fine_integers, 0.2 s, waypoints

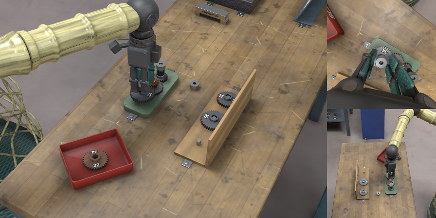R 738 80 87, 0 0 -100, -23 97 0, 35. Base. Camera 1271 -795 1042, -33 61 -72, 87 49 2
73792,8034,8723,-3559,31176,-40,3469,0,0,0

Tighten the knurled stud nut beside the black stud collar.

73906,7962,8694,-4172,31080,-43,3472,10,0,2
